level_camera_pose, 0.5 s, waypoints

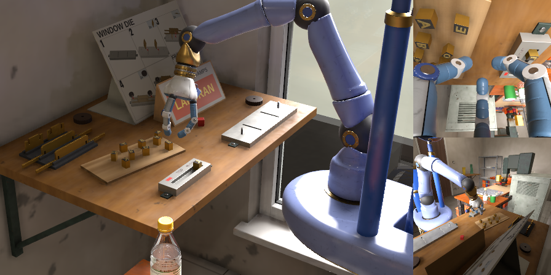R -77 827 1660, -20 89 -41, 55 -24 -80, 30, tips 0 -24 146, 20 12 146, -19 12 147. Base. Camera 911, 1 45 89, 100 -2 0
R481707665480589459555476420030t500500500i500500500m500500500 B500500500

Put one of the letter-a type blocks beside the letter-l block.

R469711680480586454560474425031t500499500i501500500
